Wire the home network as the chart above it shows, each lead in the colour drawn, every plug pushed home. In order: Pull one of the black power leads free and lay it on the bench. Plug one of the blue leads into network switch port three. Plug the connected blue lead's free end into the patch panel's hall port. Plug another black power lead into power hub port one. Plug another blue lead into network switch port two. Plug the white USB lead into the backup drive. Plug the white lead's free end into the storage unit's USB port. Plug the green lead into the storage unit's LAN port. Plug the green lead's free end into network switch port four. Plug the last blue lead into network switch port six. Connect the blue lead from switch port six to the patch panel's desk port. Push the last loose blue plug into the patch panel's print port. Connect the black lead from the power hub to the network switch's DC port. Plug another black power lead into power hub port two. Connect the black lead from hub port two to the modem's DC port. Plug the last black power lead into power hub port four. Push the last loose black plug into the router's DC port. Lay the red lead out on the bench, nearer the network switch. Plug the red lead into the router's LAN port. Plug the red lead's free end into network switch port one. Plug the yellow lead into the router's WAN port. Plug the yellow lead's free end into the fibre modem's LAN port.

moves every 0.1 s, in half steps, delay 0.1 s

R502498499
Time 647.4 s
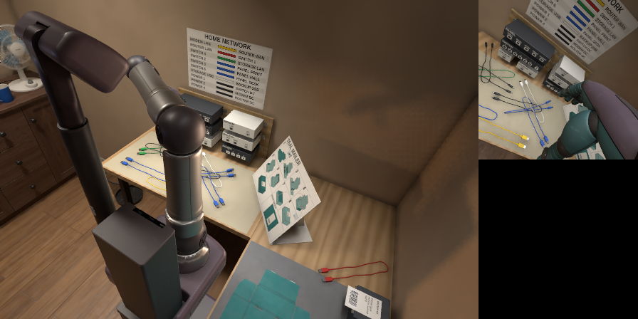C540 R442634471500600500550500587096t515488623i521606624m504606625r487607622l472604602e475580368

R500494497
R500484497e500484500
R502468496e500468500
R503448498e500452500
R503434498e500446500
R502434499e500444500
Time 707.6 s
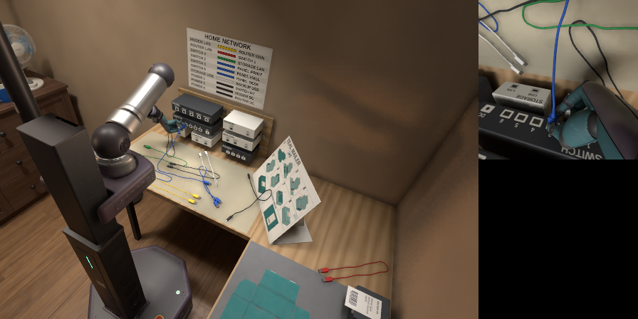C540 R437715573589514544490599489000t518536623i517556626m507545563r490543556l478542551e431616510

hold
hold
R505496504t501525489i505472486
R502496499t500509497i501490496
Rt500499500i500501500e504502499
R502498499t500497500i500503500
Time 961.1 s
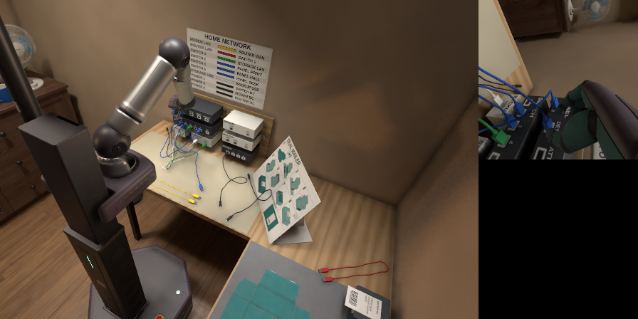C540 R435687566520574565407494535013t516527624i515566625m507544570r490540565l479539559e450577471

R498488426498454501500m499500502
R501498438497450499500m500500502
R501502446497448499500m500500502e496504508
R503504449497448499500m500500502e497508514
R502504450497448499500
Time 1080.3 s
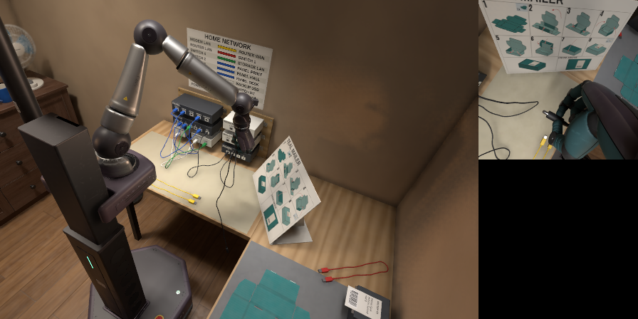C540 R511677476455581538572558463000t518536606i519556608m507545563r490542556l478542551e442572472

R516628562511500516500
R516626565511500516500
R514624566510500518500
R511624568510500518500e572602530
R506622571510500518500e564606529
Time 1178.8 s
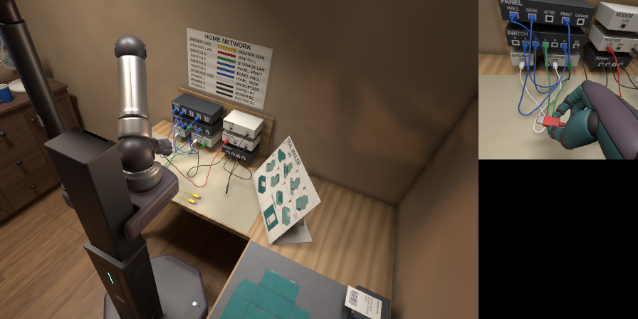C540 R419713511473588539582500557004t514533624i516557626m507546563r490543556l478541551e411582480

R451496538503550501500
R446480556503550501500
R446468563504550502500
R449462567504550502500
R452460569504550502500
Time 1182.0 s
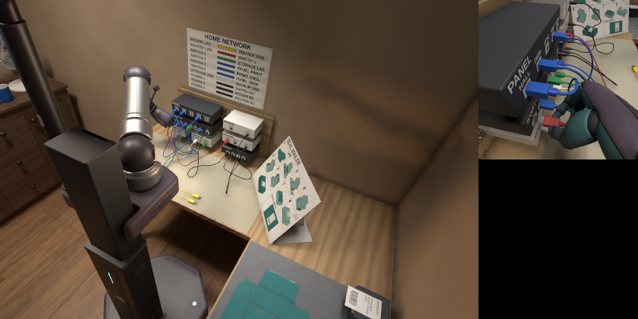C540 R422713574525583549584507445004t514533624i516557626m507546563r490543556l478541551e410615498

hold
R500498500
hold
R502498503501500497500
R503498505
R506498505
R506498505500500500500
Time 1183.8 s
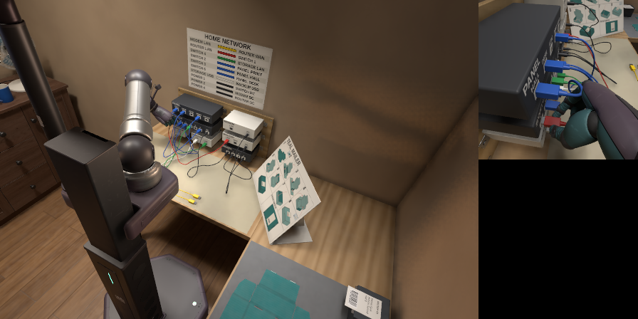C540 R423713577528583547581506441002t512534624i516558626m507546563r490543556l478541551e410621500

R508498519
R509498520
hold
R507498517
hold
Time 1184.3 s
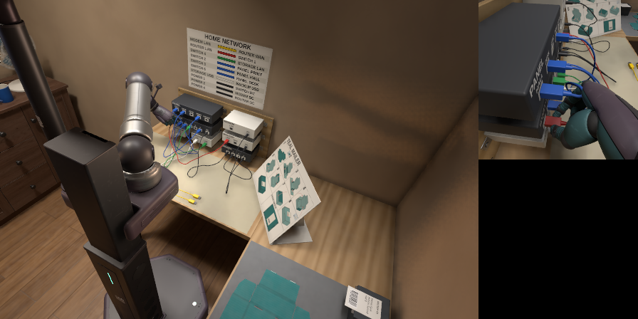C540 R424713579529583547579507440002t511535624i516559626m507546563r490543556l478541551e411622500

hold
hold
R503498505t506527489i505471487
R501498497t502509497i502490497
Rt500499500i500501500
R501498497t500497500i499503500
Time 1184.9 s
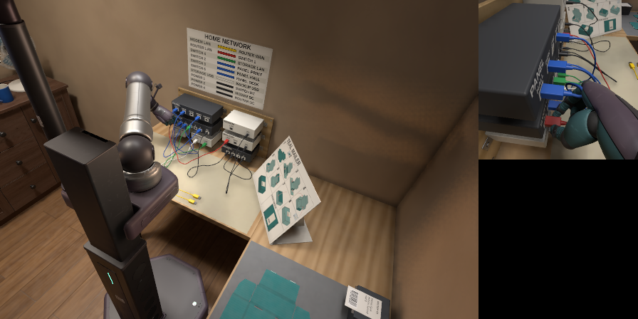C540 R424713579529583548580507440004t511534624i516560626m507546563r490543556l478541551e411621500

Rt500495500i499504499
Rt502492500i499506499m500498504r500498503l500500503
R502498499t503495500i499506499m500497505l500499503
R502494496t503498500i499506499m500499505r500498507l501498506
R496478483i499506500r500500504
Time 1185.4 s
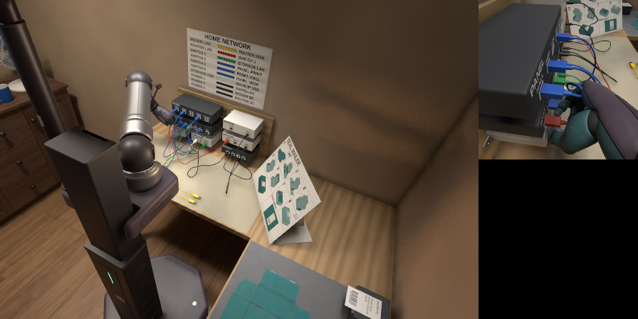C540 R423712579528583548580507440012t513527624i515565624m507543567r490541560l478540555e411621500

R486460466497502499500m499500502r500500503l500500503
R472438441499506498500i499505501m499500502r500500502l500500502e486428476
R462424419499514498500t501500501i500500501m500500502r500500502e480416467
R456418404499524498500i500497501m500500502r500500502e481418465
R458420396497536499500t501500500m500500502l500500501e485428464
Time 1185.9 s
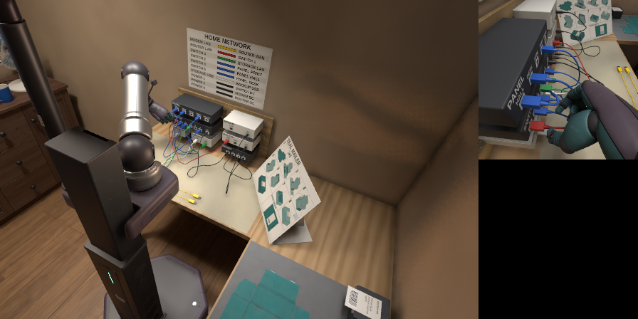C540 R418701568532583546576506436014t515527625i515569626m507543570r490541565l478539559e408607495

R467434387497542499500m500500502r500499501
R478448379497546499500m500500502r500499501
R497470371497548499500m500500502
R515490369497548499500m500500502
R532508369497550499500m500501502
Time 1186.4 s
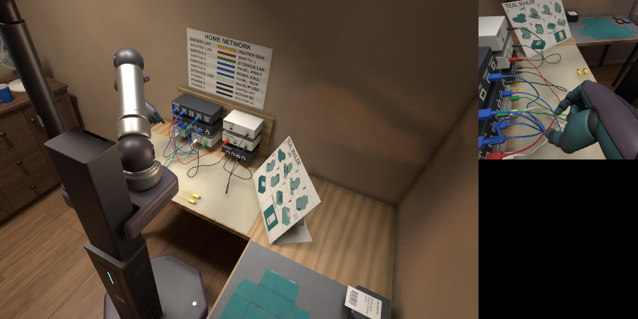C540 R415692544544583533554505416013t515527624i515567626m507543573r490540566l478539559e409594489

R541520373496550501500
R545526375496550501500e530472487
R548528375497548502500e535476491
R548530375498548501500e554480494
R548528375498548501500e578486500
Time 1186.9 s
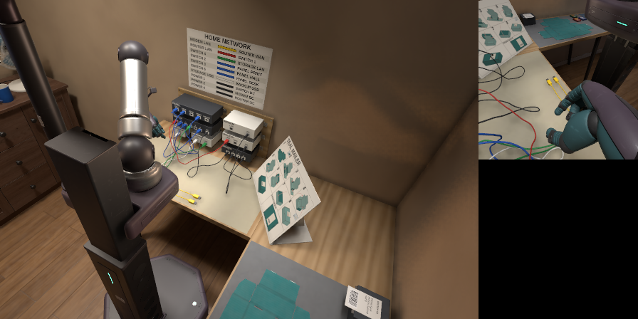C540 R424697518552584515523504403013t515527624i515567626m507544575r490540566l478539559e416588486

R549528377497548502500e590492501
R550528379497548502500e598496501
R550534379497548502500e605504501
R551540383498548501500e605510501
R554554391498548501500e607528504
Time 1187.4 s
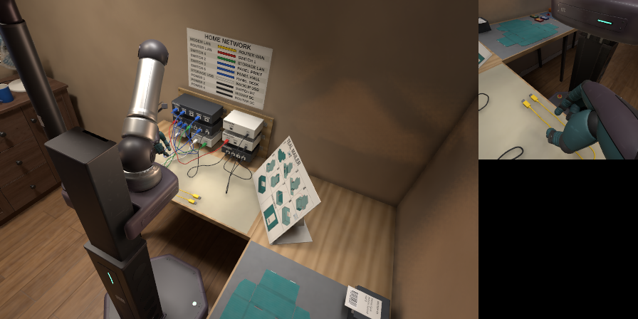C540 R434703493553585496489502401013t515527624i515567626m507544575r490540566l478539559e436587486

R556568401498546501500e605542508
R557586417497544502500e609564515
R558598429497540502500e606580517
R556606440498532501500e588588520
R555608446498520501500e565586521
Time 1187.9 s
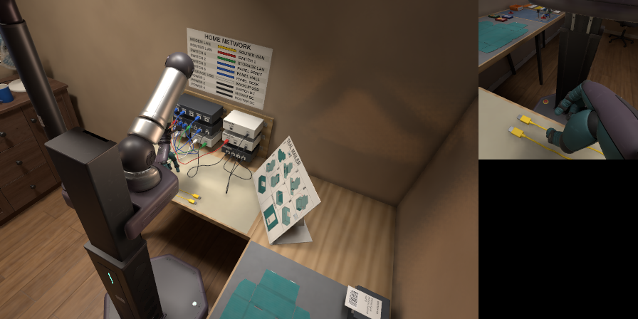C540 R445721476549585479461500408013t515527624i515567626m507544575r490540566l478539559e457600489

R549600452501510502500e541578521
R542586459501504502500
R530558472
hold
hold
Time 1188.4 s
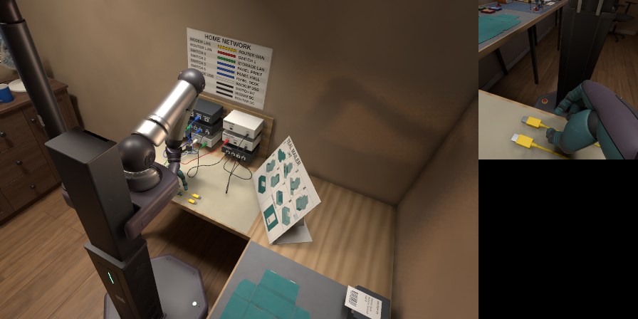C540 R453737468548585477456500410013t515527624i515567626m507544575r490540566l478539559e463612492

hold
hold
R518506488
R536514478500498500500
R546528471
R542536476
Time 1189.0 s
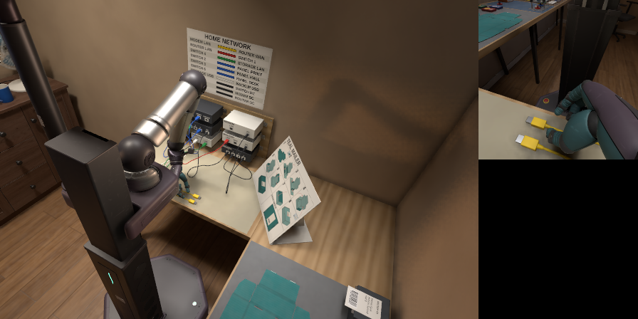C540 R457739466548585477457500410013t515527624i515567626m507544575r490540566l478539559e465613492

R528540484500498500500
R513536491
R504524495
hold
hold
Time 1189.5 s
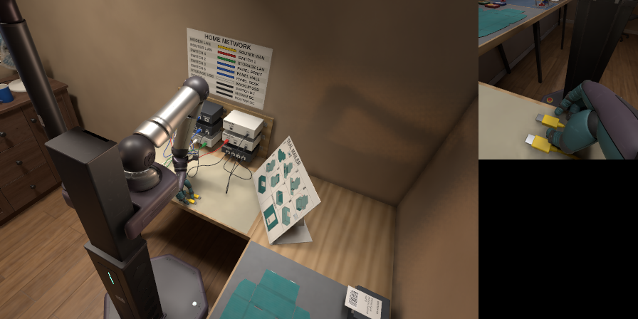C540 R460745464548585477457500409013t515527624i515567626m507544575r490540566l478539559e466619493

hold
Rt500504500i501493499
hold
R502498499t500504500i501494500
Rt499504500i500496500
Ri500496500
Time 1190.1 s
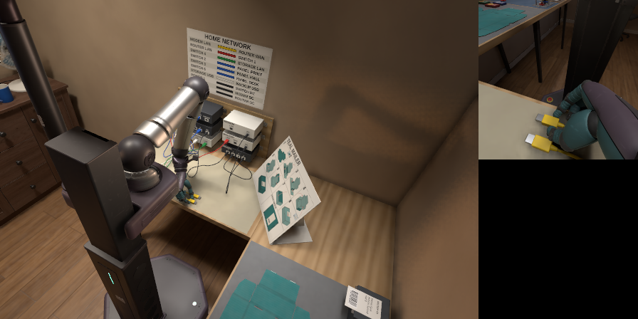C540 R460745464548585478458500409006t515531624i516560626m507544575r490540566l478539559e466619493

Rt500501499i500498499
Rt501505498i501494498m500500498r500500499l501500499
Rt502510497i502490496m500500497r500500497l501500497
Rt502511497m500500497
Ri501490497m500500497r500500497l501500497
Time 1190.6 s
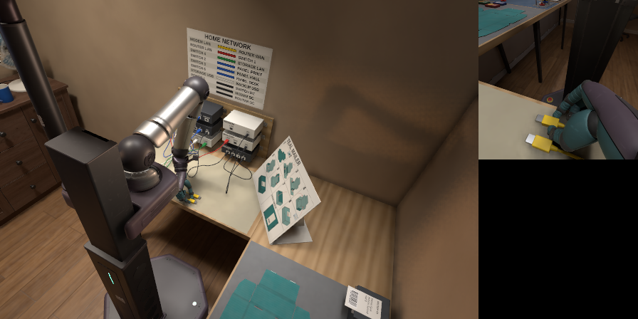C540 R461745464548585477458500409004t515532624i516558625m507544572r490540563l479539557e466619492

Rt501510497i501491497m500500497r500500497
Rm500500497r500500497l500500498
Rm500500497r500500497l500500498
hold
R499496498t501513497i502488496m500500497r500501498l500501498
R499472498500498500500t502521493i504480492m500500497
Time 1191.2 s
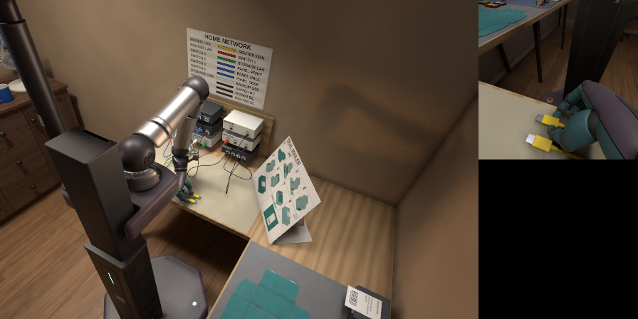C540 R461745464548585477458500409004t515532624i516558625m507544567r490540559l479540554e466619492

R501444497500494500500t503525490i505476489m500500497r500501498
R503420501500480500500i503475488m500500497l500501499
R507410503500466500500t504525490m500501498r499501499
R511412512500456500500r499501499l500501499
R517418518500452500500
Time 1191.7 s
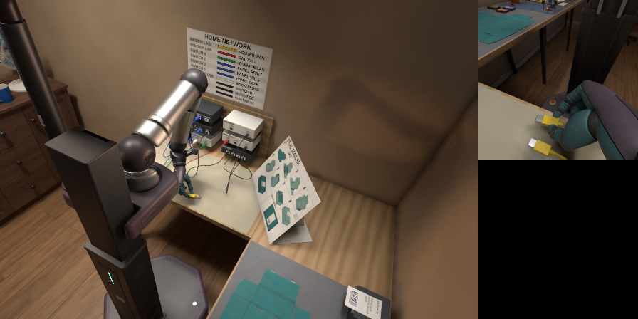C540 R461733465550585483469500405003t515534624i517558625m507545563r490541557l478541552e462605489

R522426526500452500500
R529432531500450500500r500502499
R533440541502450499500
R538446545501450497500
R541454549501450497500
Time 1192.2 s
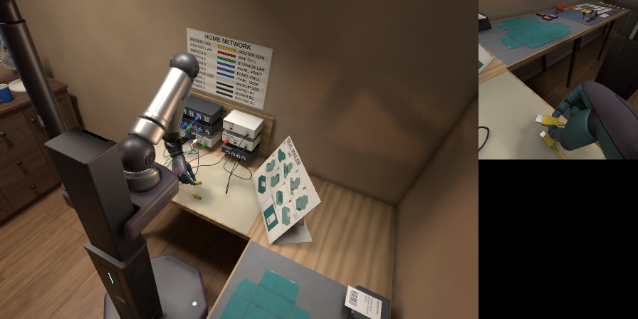C540 R467717473552585504507500400003t515534624i517558625m507545563r490543556l478542551e456591484

R545460552499452498500
R546466556500450500500
R548470557500450500500
R548472557500450500500t505525490
R549474558502450499500
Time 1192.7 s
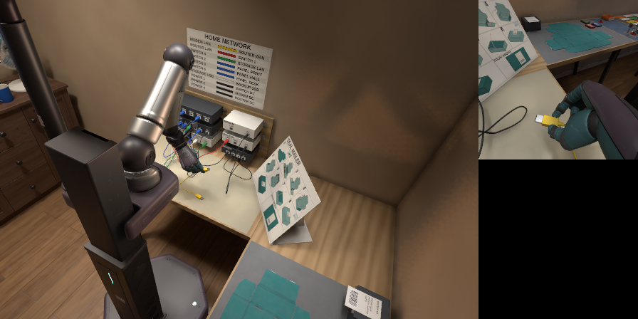C540 R476710485548585521540500408003t515533624i517558625m507545563r490543556l478542551e453584480

R548478559502450499500
R549482561502450499500
R551486560500452500500
R552490562500452500500
R551496564500450500500
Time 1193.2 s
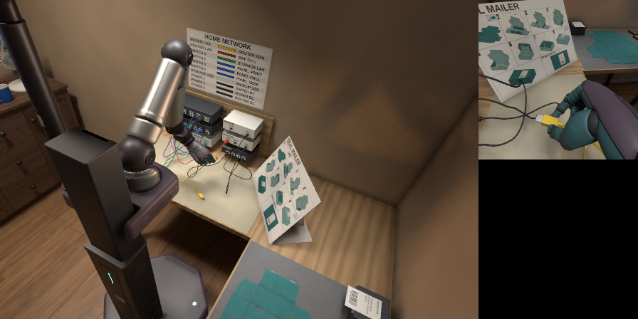C540 R485707497539585535567500425003t515533624i517558625m507545563r490543556l478542551e454581476

R550502565502450499500
R552508573502452499500
R558514581502458499500
R563518593500470500500
R565522599
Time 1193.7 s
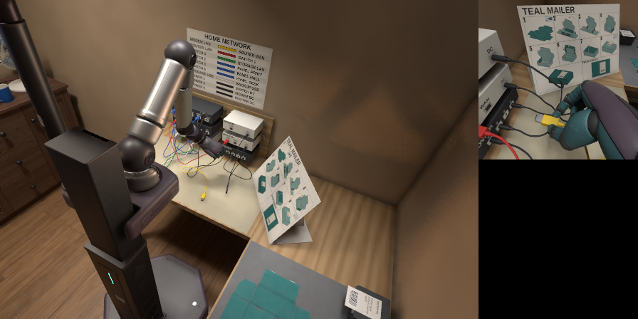C540 R496709515525585547588500453003t516533624i517558625m507545563r490543556l478542551e458583477

R559520590t505525490
R548516574
R532510546
hold
hold
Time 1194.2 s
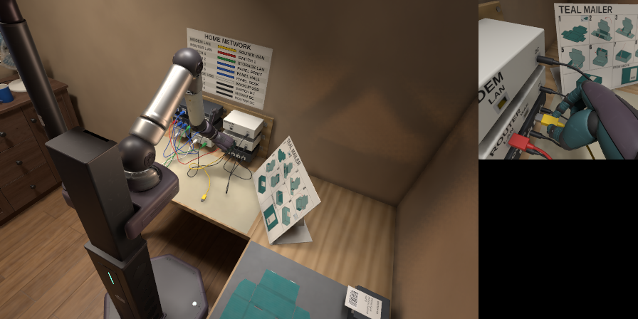C540 R505712529524585547589500455003t517533624i517558625m507545563r490543556l478542551e462590480

R500498500502498499500
hold
hold
hold
R501498502497502499500
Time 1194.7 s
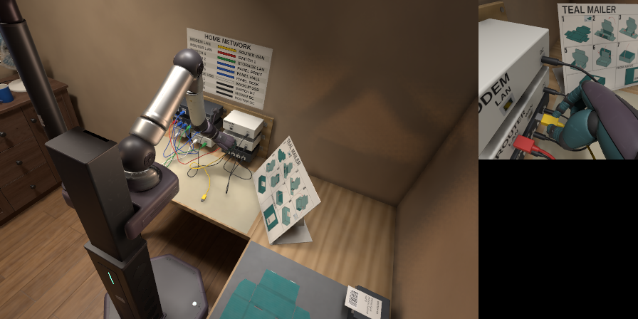C540 R505712530524585548590500456003t517533624i517558625m507545563r490543556l478542551e462590481

R503500505
R504500509494502499500
R505500511494502499500
R505500511
R507500510
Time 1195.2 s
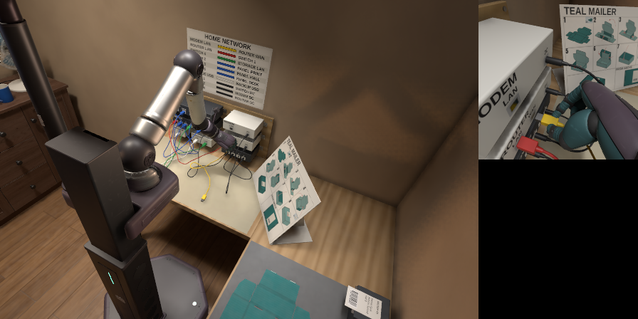C540 R506713532525586545589498454003t517533624i517558625m507545563r490543556l478542551e462591481

R506500508
R505498507
R503498505
hold
hold
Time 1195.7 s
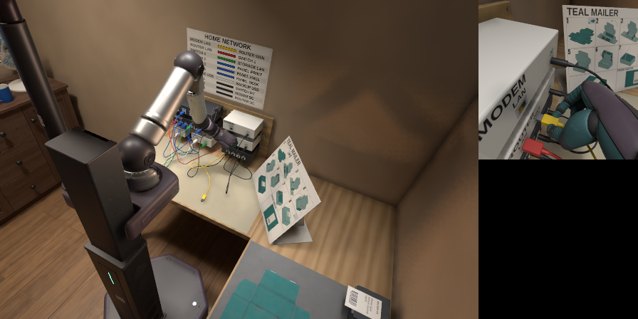C540 R507713533525586544589498454003t517533624i517558625m507545563r490543556l478542551e462592482

hold
R502498503500502500500t505532485i505469484
R503498508500504500500t505533484i506468483
R504498509500506500500t505534483i506467482
R503498512500506500500
R505498514502508499500
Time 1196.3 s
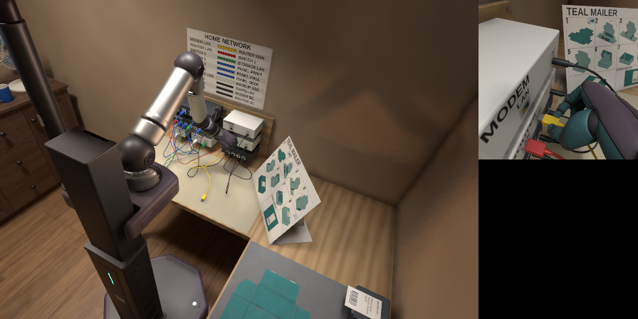C540 R507713534526586543588498452003t516534623i516558625m507545563r490543556l478542551e462593482

R505500514502508499500
R506500515
R507500517502504499500
R508498519
R508498519
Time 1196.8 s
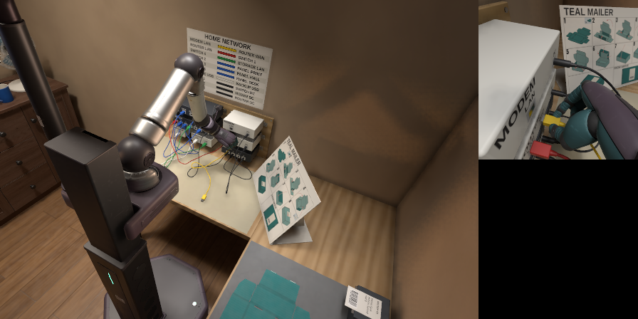C540 R508713535528586542585497448002t513535623i516559625m507545563r490543556l478542551e462594483

Rt509532485
R505500514
hold
hold
R502498503t507525490i505473488
R501498497t503509498i502490497
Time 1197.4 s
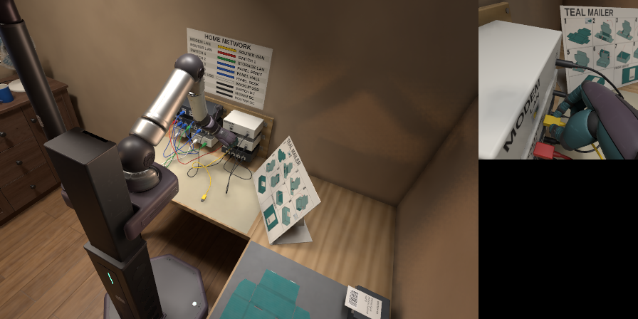C540 R508713536529586542585497448002t513535623i516559625m507545563r490543556l478542551e462595484

Rt500499500i500501500
R501498497501500502500t500497500i500503500
Rt500496499i499504499
Rt501494500i499505499m500498503r500498504l501498502
Rm500499503r500499503l500499503
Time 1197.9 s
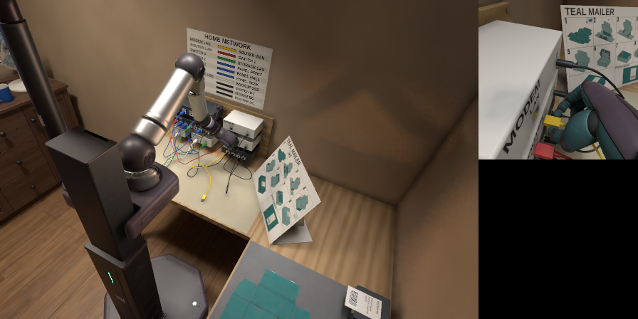C540 R508713536528586543585498448009t514530623i515564625m507545564r490542557l478541552e462594483

R498494494t501497501m500499507r500498506l500498506
R492480484r500500504
R482460466498500501500t501500501r500500504l500500503
R469440441492498506500m499500502r500500502l501500502
R459428419484496508500m499500502r500500502
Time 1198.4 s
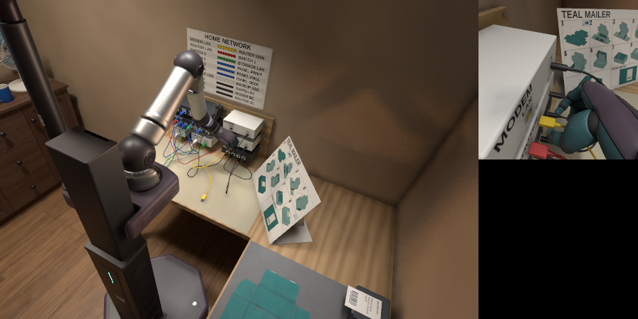C540 R506708532527587542585498448013t515527624i515567625m507543570r490541564l478540558e461588480

R455434405472494516500m500500502
R455448398463492520500m500500502r500500502l500500501
R453466396458490524500m500500502r500499501
R454478393456490525500m500500502r500499501
R453486392456490525500
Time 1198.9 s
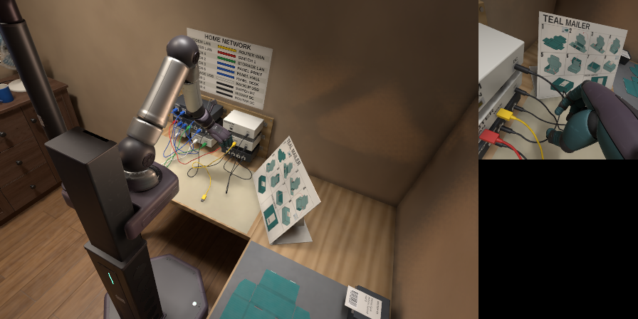C540 R496698511514597521588498453013t515527625i515567625m506543573r490540566l478539559e460574466

R451492393456490525500m500501501
R451496393455490523500
R451500393453490523500
R451504396453490523500
R452512397454490522500
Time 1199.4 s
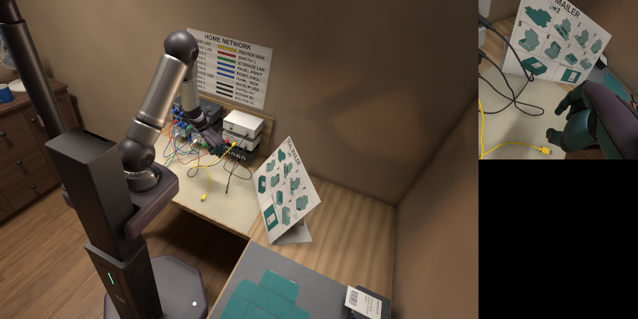C540 R485697489497600490592499460013t515527625i515567625m506544574r490540566l478539559e460569458

R456536407454490522500
R462562419453490520500
R474590445452490518500
R487610470454492517500
R495626489460492515500
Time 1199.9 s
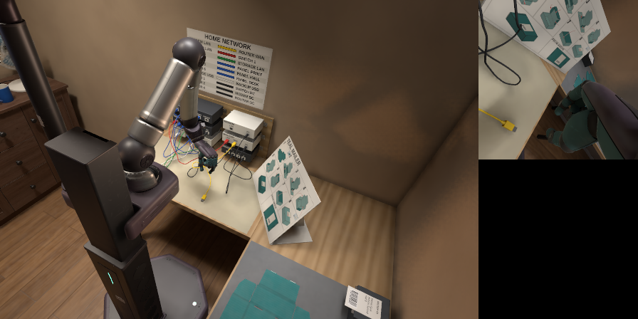C540 R478710473486590458594500467013t515527625i515567625m506544574r490540566l478539559e467581469

R499632498465494512500
R499626498477494509500
R499608498
R501572497
R501538497e496534519
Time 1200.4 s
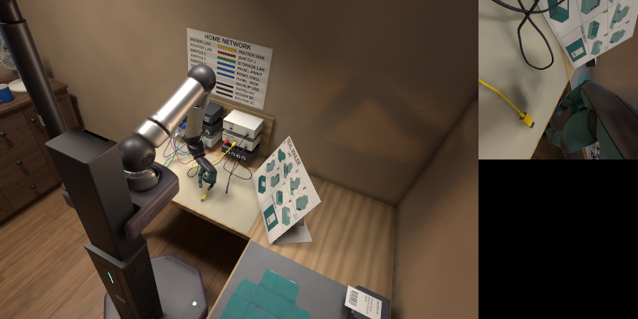C540 R478733472482580443595500470013t515527625i515567625m506544574r490540566l478539559e473606484

R500512500502500499500
R500502500
hold
hold
R499524498
R498548497500498500500
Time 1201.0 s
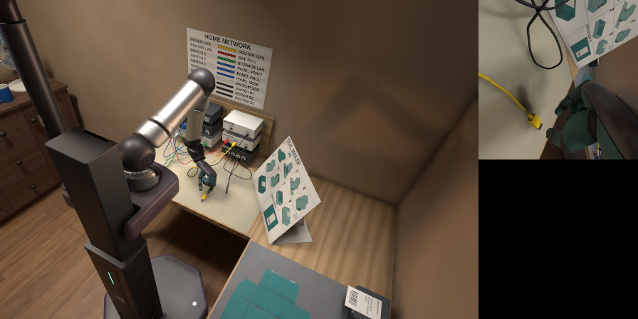C540 R478735473482581444595500470013t515527625i515567625m506544574r490540566l478539559e472607485

R498562497
R498556497
R499536498
hold
hold
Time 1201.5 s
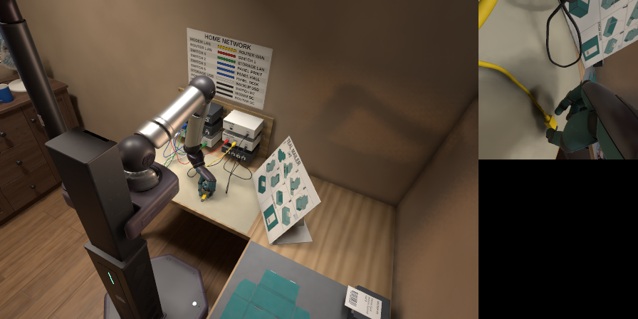C540 R477745473483581443596500471013t515527625i515567625m506544574r490540566l478539559e473616488

hold
hold
Rt500505500i500497501
hold
Rt500505500i501495500
Rt500505500i501493500
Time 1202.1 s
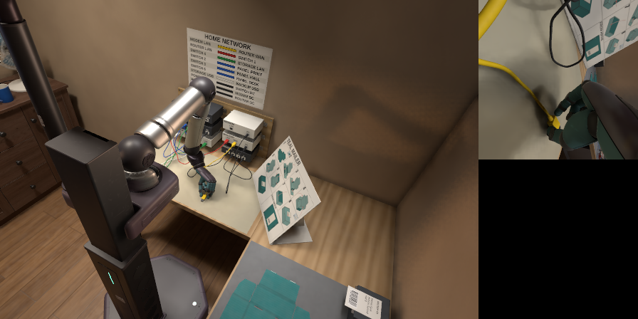C540 R477745473483581444596500471007t515532625i515564626m506544574r490540566l478539559e473617488

Rt500505500i501494500
Rt500501500i500498500
Rt501505498i501495498m500500499
Rt501509497i501491497m500500497r500500497l501500498
hold
Rt500505498i500495498m500500497r500500497l501500497
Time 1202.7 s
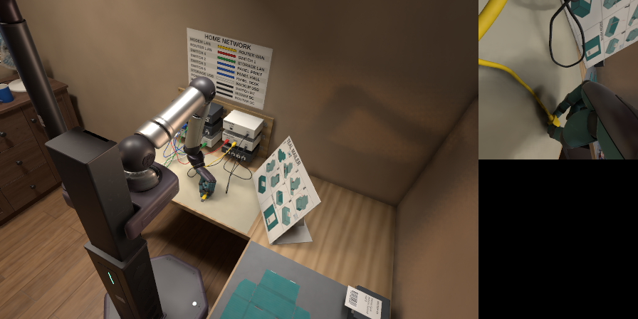C540 R477745473483581444596500471003t515534624i516561626m507544572r490540564l479539558e473617488

Rm500500497r500500497
Rm500500497r500500497l500500498
Rm500500497r500501498l500501498
hold
hold
R499470498500494500500t501509498i501492498m500500499r500501499l500500499
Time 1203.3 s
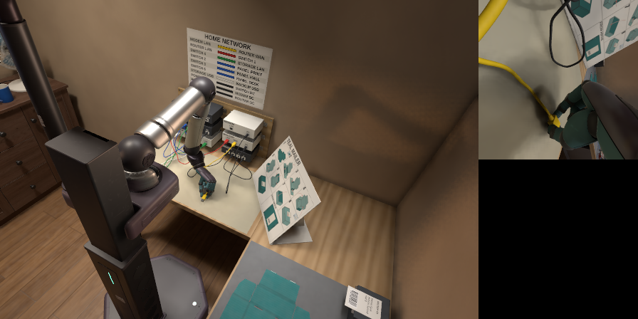C540 R477745473483581444596500471004t515533624i515561625m507544568r490541560l479540555e473617488

R499444498500488500500t501512497i502489497m500500498r500501498l500501498
R497424499502474499500i502488496m500500497r500501497
R496426501500462500500m500500497l500501498
R494434499500454500500r499501498
R494444502500450500500t501512496m500501498
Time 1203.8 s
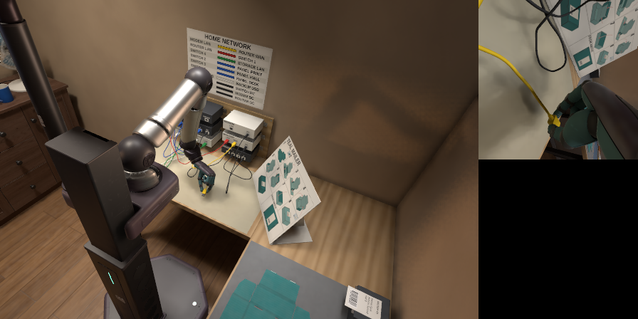C540 R477733473493581442599500489003t515534624i516560625m507544564r490542557l478541552e468604486

R494448502500448500500
R494450502500448500500
R493452500500448500500
R493452500500448500500
R494452499500448500500
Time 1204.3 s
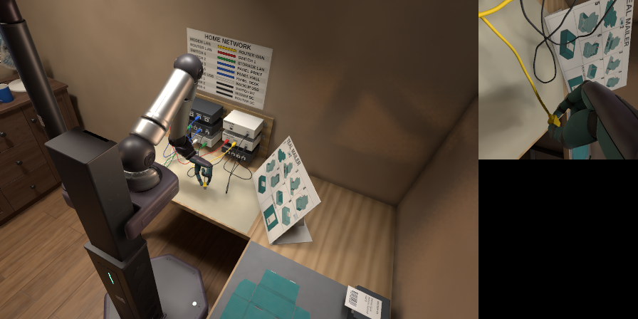C540 R477723473515581443597500525003t515534624i516560625m507545563r490543557l478542552e460593484

R496452501500450500500
R497452502500450500500
R496452505500450500500
R497452507500448500500
R497454509502448499500
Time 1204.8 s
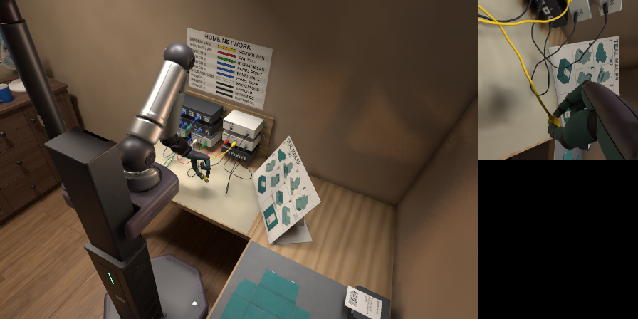C540 R477713475534581452582500558003t515534624i516560625m507545563r490543557l478542552e453583478

R498456511502448499500
R499458516500448500500
R501460519500448500500
R503460522500448500500
R504464524500450500500
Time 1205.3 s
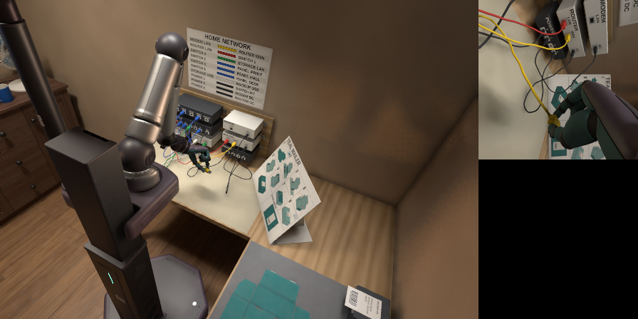C540 R477705479549581467555500583003t515534624i516560625m507545563r490543557l478542552e450574470

R505466525500450500500
R506468527500448500500r500501499l500500499
R508470529500448500500
R507472532500448500500t501514495i502486495
R507474532502448499500t502517494i503483494
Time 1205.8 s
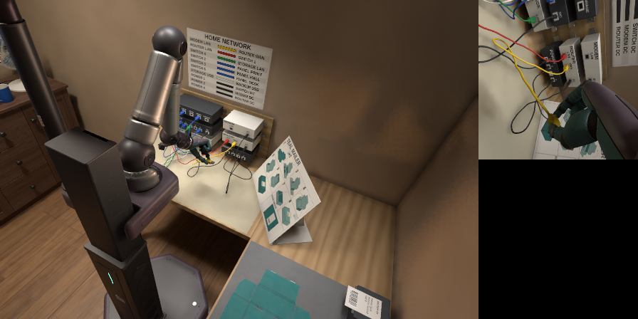C540 R479698486557581487522500597003t515534624i516560625m507545563r490543556l478542551e452567460

R507474532502448499500t502520493i503481493
R508474533501448502500t503522492i504478491
R508476533501448502500t503524490i505476489
R511476534501448502500t503525489i505474488
R511478534500448500500
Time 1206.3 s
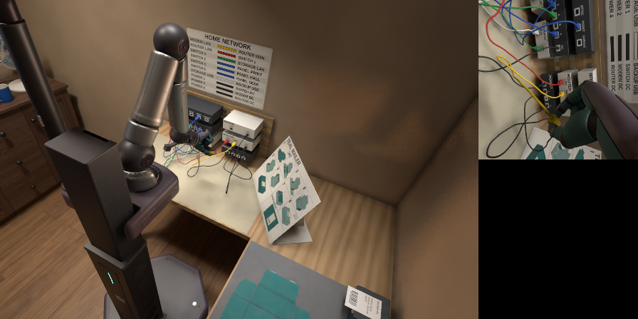C540 R480694494558581508486500599002t515535624i516560625m507545563r490543556l478542551e456563449

R514480534500448500500i505475489
R515482536500448500500
R516486535500448500500e551506451
R518488536500448500500e557512452
R519490535500448500500e561516454
